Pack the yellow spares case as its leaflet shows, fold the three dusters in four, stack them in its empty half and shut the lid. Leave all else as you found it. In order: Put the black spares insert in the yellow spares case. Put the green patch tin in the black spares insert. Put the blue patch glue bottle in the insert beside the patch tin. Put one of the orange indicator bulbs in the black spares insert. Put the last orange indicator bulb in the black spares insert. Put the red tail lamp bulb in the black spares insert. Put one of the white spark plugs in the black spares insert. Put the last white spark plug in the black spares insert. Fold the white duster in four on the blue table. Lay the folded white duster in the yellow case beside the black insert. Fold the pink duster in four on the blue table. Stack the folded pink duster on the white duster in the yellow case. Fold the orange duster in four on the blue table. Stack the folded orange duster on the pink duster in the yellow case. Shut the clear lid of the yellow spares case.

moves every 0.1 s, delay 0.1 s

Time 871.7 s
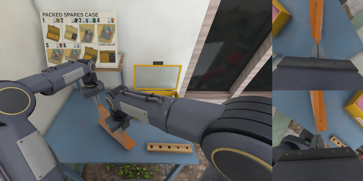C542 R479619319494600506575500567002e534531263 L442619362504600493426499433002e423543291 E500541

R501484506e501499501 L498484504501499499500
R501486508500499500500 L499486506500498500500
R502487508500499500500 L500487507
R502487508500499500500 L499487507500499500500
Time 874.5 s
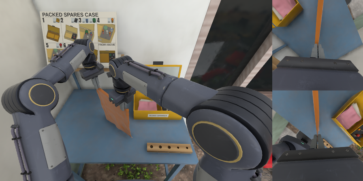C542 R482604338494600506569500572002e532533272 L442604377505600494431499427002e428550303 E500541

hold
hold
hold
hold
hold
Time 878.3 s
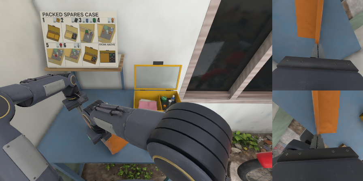C542 R459636313494600506569500572002e514538267 L418635352505600494431499427002e414544284 E500541

R493510490 L492511490
R495508492 L494509492
R497505495 L497505495
R499504497 L499503497
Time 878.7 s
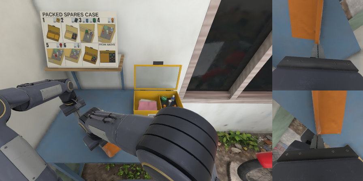C542 R456640310494600506569500572002e511539266 L415640349505600494431499427002e413544283 E500541

R499504497 L499503497
R499504496 L498504497
R499504496 L498503497
R499503497 L499502498
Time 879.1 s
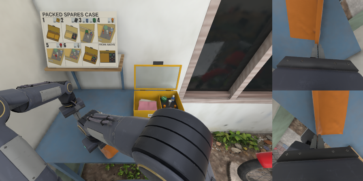C542 R455642309494600506569500572002e510540266 L414642348505600493431499427002e413544283 E500541

L500501498
hold
hold
hold
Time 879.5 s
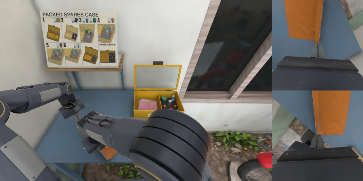C542 R454643308494600506569500572002e510540266 L414643347505600494431499427002e413544283 E500541

R502500500 L502499501
R504500501499500501500 L504500502499500501500
R506501503498500502500 L505501503498500502500
R507501504498500502500 L506500504498500502500
R507501504498499502500 L507500505498500502500
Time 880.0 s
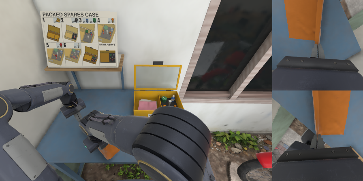C542 R456643310492600504569503572002e512540268 L415643348504600491431496427002e413545286 E500541

R507501504497500503500 L507501504498500503500
R507501505497500503500 L507501505498500503500
R507500505498500502500 L506500505498500503500
R507500504498500502500 L507500504497500502500
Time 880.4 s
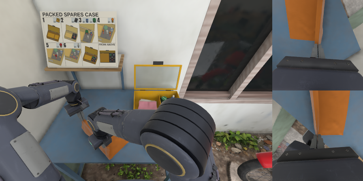C542 R458644312488599500569508572002e515539272 L418644351500599488432491428002e415546290 E500541

R507501504497500502500 L507501504498500502500e508503511
R508503505497500503500 L507502505498500503500
R508503505497500504500 L508503506497500504500
R508503505496500504500 L508504506496500504500
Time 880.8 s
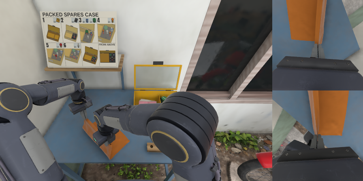C542 R461645315484599496568514572002e518539277 L421645353496599484432486428002e419548295 E500541

R508504505496500503500 L508504505496500504500
R508504505497500503500 L508503505497500503500
R508504505497499503500 L508503505497500503500
R508504505496499503500 L508504506497500504500
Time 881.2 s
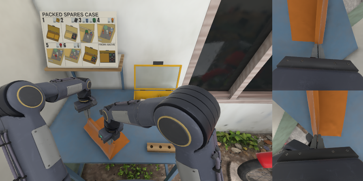C542 R464647317479597491567521571002e522540282 L424647356491597478433478429002e422551301 E500541

R508504506496500504500 L507504506497500504500
R508505505497501504500 L507505505496500503500
R508506504497500503500 L507506504496500503500
R507507504496500503500e504505512 L507507504497500504500
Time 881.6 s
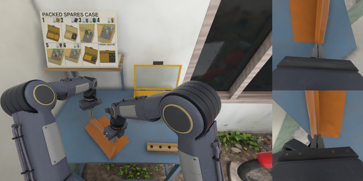C542 R467649320474596485566528570002e525542288 L427649359486595473434471431002e426555307 E500541

R507507505496500504500 L507507504497500504500
R507507505496500504500 L507507505497500503500
R507508504496500503500 L507507505497500503500
R507507504497500503500 L507507504496501504500
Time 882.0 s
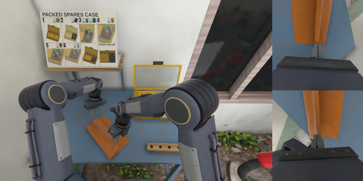C542 R470653322469593480564536568002e528545294 L430653361482593468436464432002e430560313 E500541

R507507504497500503500 L506507504496501504500
R506507503497500503500 L505507503498500503500
R504507502498500502500 L503507502499500502500
R503507501498500502500 L503507501498500502500
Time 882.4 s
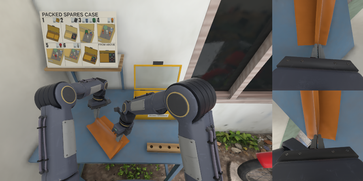C542 R472656324465591476563542566002e530547299 L432656363477590464438458434002e433564317 E500541

R503507501498500502500 L503507501498500502500
R503507501498500502500 L503507502498500502500
R503507501498500502500 L503506502
R503507502498500502500 L503506502499500502500
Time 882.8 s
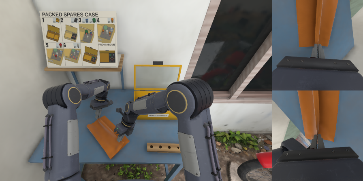C542 R473660325463589473561545564002e532550303 L433660364475588461439454436002e435568320 E500541

R503506502 L503507501498500502500
R502506500499500501500 L502506500
R501505499 L501505500499500501500
R501505500499500501500 L501505499
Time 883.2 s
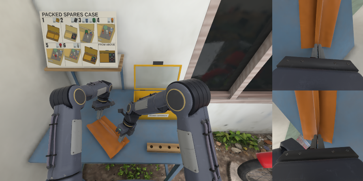C542 R474663326461587471561548563002e532552305 L434663364473587459440451437002e437572322 E500541

R501505500 L501505500
R501505500 L500505500500500501500
R501505499 L501504499
R501504499500500501500 L501503499
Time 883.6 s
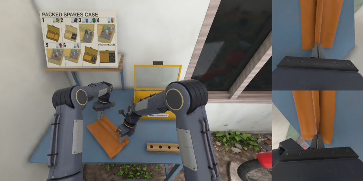C542 R474665326461587470560549563002e532554307 L434665365472586458440450437002e438573323 E500541

R501502499 L501502499
hold
hold
hold
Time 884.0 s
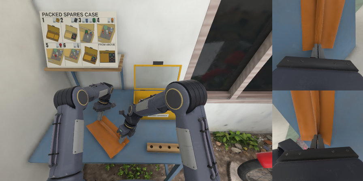C542 R474666326460587470560549563002e533555308 L434666365472586458440450437002e438574324 E500541

R501499499500500501500 L500498499499499500500
R501498499500501502500 L500497499498499499500
R500496499501502503500 L500497499496498498500
R500496498502503504500 L499496499496497498500
R501496498503503505500 L499496499496497498500
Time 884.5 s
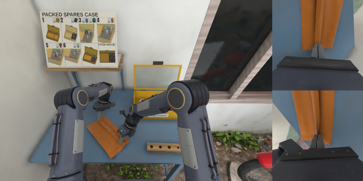C542 R474665326456586472560551562002e536554308 L434665365475585454441449438002e437576325 E500541

R501495498503503505500 L499496498495497497500
R500495498502503505500 L500496498495497497500
R500496498502503505500 L500495499496497498500
R500496498502503505500 L499495499496497498500
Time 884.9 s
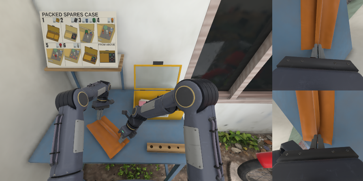C542 R474664326449583478559553561002e542553308 L434664364481583447442447439002e436580326 E500541

R500496498502502505500 L499496499496497498500
R500497498501502504500 L499497499496498498500
R501497498501502502500 L500498499498499499500
L500498499
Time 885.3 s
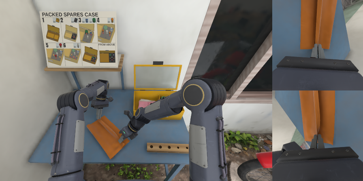C542 R474663325443580482558555561002e546553308 L433663364485580441442445440002e435583327 E500541

hold
hold
hold
hold
R501501499500500501500 L501501500
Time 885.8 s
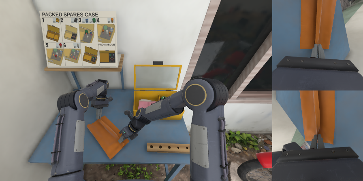C542 R474662325443580483558554561002e546553308 L433662364485580441442445439002e435583327 E500541

R501503500 L502503502499500501500
R501504500499500501500 L503504503
R501504500 L503504502
R501504500 L503504502500500501500
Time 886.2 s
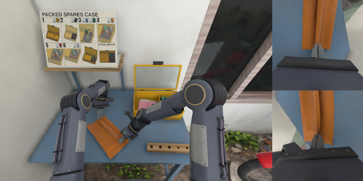C542 R474664325442579482557556560002e547555309 L434664365485579440443444440002e436586329 E500541

R501504499499500501518 L503504502500500501518
hold
R501500499500500500500
R501499499
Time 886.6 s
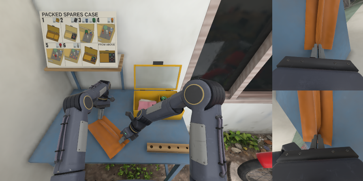C542 R474666325441579481557557560011e548556311 L435665366484579440443443440017e437588329 E500541

hold
hold
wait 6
L501499499
R502499502502499497500 L503499501502501499500
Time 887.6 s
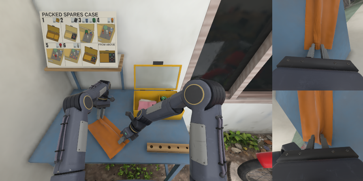C542 R475666326441579481557556560020e548556311 L435665366484579440443443440020e437587329 E500541

R505499504503499495500 L505499504505501497500
R505499504503499495500 L505499505506501497500
R506499504503499494500 L505499504506501497500
R506499505504499494500 L506499504506501497500
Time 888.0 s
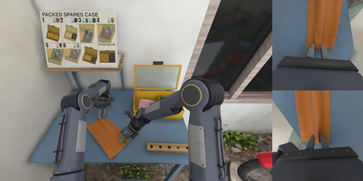C542 R477665328448584484560549563020e543553307 L437665368487584447440451437020e436584328 E500541

R505498505504499494500 L506497504507501497500
R503492503504499493500 L505492503508501497500
R502485502504499492500 L502485502509501497500
R502483500504498491500 L501483500509502497500
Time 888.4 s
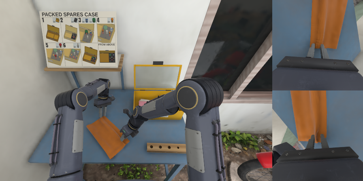C542 R478662330458590488564539567020e537548301 L439662370490590457437461433020e434576324 E500541

R502483501504498491500 L502483501509502497500
R502484501503499491500e481489478 L502483501509501497500
R502484501503499491500 L502483501508501497500
R501490500 L502489500505501498500
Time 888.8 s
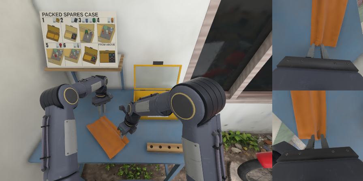C542 R479655330471595492566526570020e530542291 L439655371493595470434473430020e430567318 E500541

hold
hold
hold
R501499498
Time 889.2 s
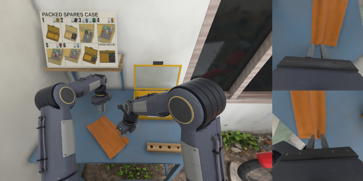C542 R479654331472596493567525570020e529542291 L440654371494596471433475430020e430566317 E500541

hold
R501499499501498500500 L500499496501498500500
R500499499502495500500 L499498491501495500500
R500499498502491500503 L497497485502491500503
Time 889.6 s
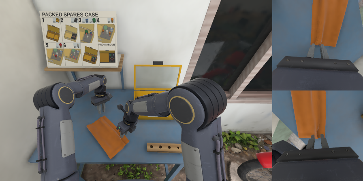C542 R479654330472596493564524573020e529542290 L439654369495596472436475427020e429564316 E500541

R501498498503487500500 L497497480503487500500
R502498498503484500504 L496497476504484501505
R501498498503483500500 L496497475504483501500
R502498498504484499500 L496496476504483500500
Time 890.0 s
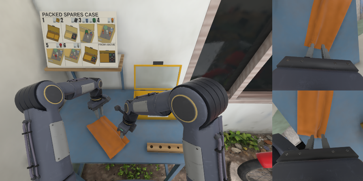C542 R479654330474596491546521587024e531542292 L437653360500597477454479414025e425556307 E500541

R501498498504484500500 L496496477503484500500
R501498498504484500504 L496496475503484500504
R502498498504484500500 L496497476503484500500
R502498498503484500500 L496497476504484500500
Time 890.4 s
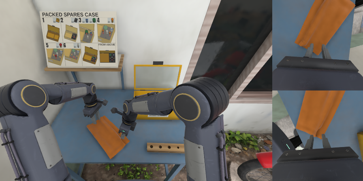C542 R480653330477597491523515596028e532542293 L435652350505598483477484404029e422548297 E500541

R501498498503484500500 L496497476504484501500
R501498498504484500504 L496496476503485501503
R502498499504484500500 L496496476503485500500
R502498498504484500500 L495496476503484500500
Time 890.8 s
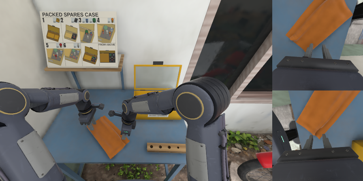C542 R480652329479597490498509600032e534543294 L433651340508599490501490401032e420542286 E500541

R501497498503485500500 L495497477504484500500
R501498498503485500500 L501498478504485500500
R501501498503487500500 L510500480503487500500
R501502498503489500500 L516501482502489500503
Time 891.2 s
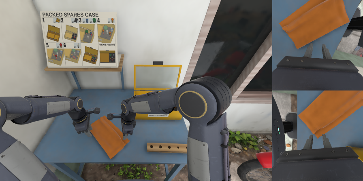C542 R480652329482598491476505597032e535543294 L434650330510599498524495403032e420538276 E500541

R501502498503489500500e497500500 L518501483502489500500
R501501498502489500500 L518502483502489501500
R500501497502489500500 L517502483502489501500
R501502498503489500500 L518502482502489500500
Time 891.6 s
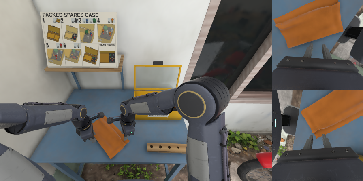C542 R480653328483598491460501592032e535543295 L441652323509600502540499408035e421536271 E500541

R501502498503489500500 L517502482503489500500
R500502497502489500500 L517502482503489500500
R500502497502489500500 L518502483502489500500
R501502498503490500500 L518502483502490500500
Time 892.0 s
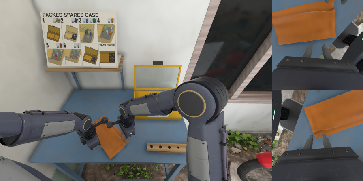C542 R480654327485599492445498583032e535544296 L449653316508599508555502417035e423534266 E500541

R501501498503489500500 L517502483503489500500
R500501497502490500500 L516502486502490500500
R500503498501494500500 L514504491501493500500
R501504499501496500500 L513506495501496500500
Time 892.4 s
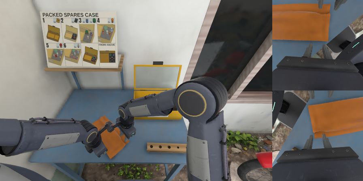C542 R480656327486599493434496575032e535544297 L455654310506599512566505425035e425533265 E500541

R500504498501496500500 L513505496501496500500
R500503497501496500500 L513505496501496500500
R500503497501496500500 L512505496501496500500
R500502498501496500500 L511505497501496500500
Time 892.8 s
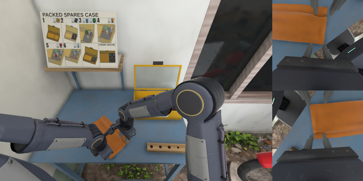C542 R480657326487599494430495571032e534545297 L461657309505599514571506429035e429533269 E500541

R500502499501497500500 L508503498
L505501498500499500500
L502500499
hold
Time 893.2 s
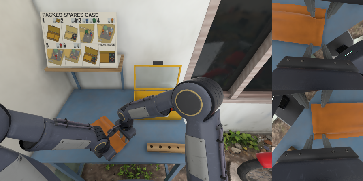C542 R480658326487599494428495569032e534545297 L463658308505599514572506431035e432533271 E500541

hold
hold
R500507498 L500508498
R500515497 L499516498
R501519497 L499518498
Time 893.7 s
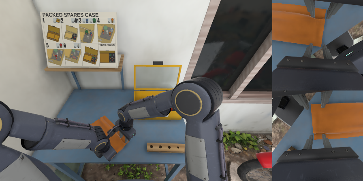C542 R480660326487599494428494569032e533547299 L463661308505599514572506431035e436534275 E500541

R500518497 L500517498
R500514497 L500513498
R501509498 L500509499
R501507499 L500507499
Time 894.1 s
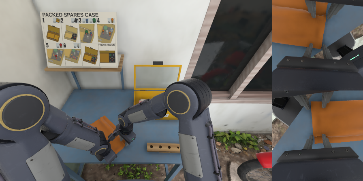C542 R480667325487599494428494569032e530549301 L462668308505599514572506431035e444535282 E500541

R501508499 L500507499
hold
R500499499 L500500500
hold
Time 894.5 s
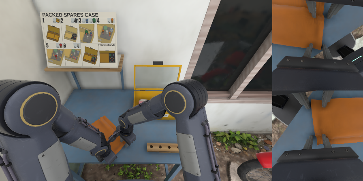C542 R480670325487599494428495569033e529550302 L462669308505599514572506431035e446536283 E500541

hold
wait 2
R500499500500500501497 L500500500500500500494
R499500501500500501492 L499501501500500500489
R498500501 L498501502
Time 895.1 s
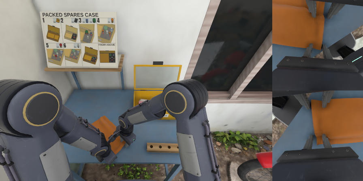C542 R480669325486599494428494569032e530550303 L462669308505599514572506431035e446536284 E500541

R498500501500500500487 L497501502501500500484
R498500501 L497500502
R498499502500500500490 L497500503500500500490
R496499502500500500490 L497500503500500500490
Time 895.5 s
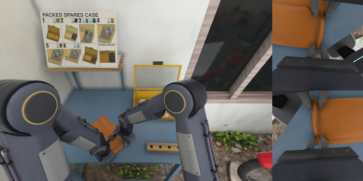C542 R479670326486599494428494569013e529551303 L461669309505599514572506431013e444536284 E500541

R496500503500500500495 L496500503501500500495
R498499502500499500495
R500500500500499500495
R500500499
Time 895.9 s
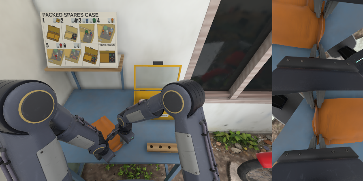C542 R478669327486599493427494568010e529552304 L460669310506599515572506431005e443536284 E500541

hold
hold
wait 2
R500498499500501500500 L500499500
R500496500 L500497500
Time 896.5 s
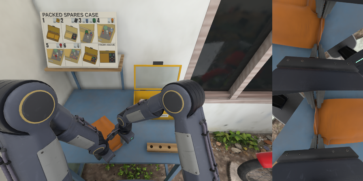C542 R477669327486599494427494569003e529551304 L460669310505599515572506431005e443536284 E500541

R500493500501501500500 L500494500500501500500
R499492500 L500491499499502500500
R499491500500502500500 L499491499
R499491500 L499492500500501500500
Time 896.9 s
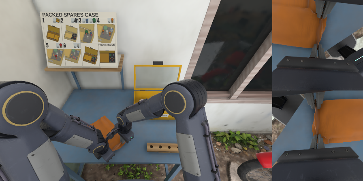C542 R477667327486599494429494570003e529550302 L460667310506599514571506430005e436535281 E500541

R500492500500502500500 L500492500500502500500
R500491501 L500490500
R498487502 L499487501
R497483502 L497484503
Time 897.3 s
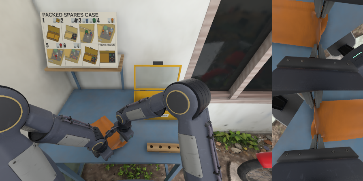C542 R477663328486599495430494572003e531548300 L459663311506599514570505429005e431535276 E500541

R497482502 L496482503
R497482503 L497482502
R497482503 L497482503
R497481503 L497481504
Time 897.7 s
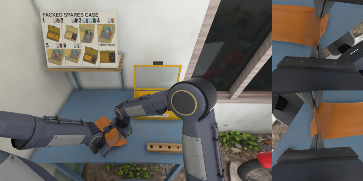C542 R475655330486599495430494571003e533546298 L457655312506599514570505429005e425534267 E500541

R496481503 L497482503
R497483502 L497483503
R498487502 L497486502
R499491501 L499491501
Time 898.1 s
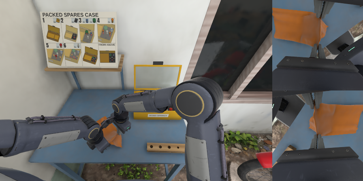C542 R474647331486599494430494571003e534544296 L456647314506599514570505429005e422533260 E500541

R499495501 L500496500
R500498500
hold
hold
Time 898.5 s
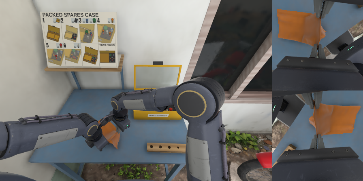C542 R473646332486599494430494571003e534544296 L455646314506599513570505429005e421533259 E500541

hold
hold
R502502498 L501502499
R503505498 L502504498
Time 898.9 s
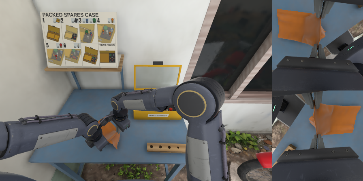C542 R473646331486599494430494571003e534544296 L455646314506599514570505429005e421533260 E500541

R503508497501500500500 L503508497501500500500
R503510497501499500500 L504510496501499500500
R504511496 L505511496501499499500
R504511496501499500500 L505511496501499499500
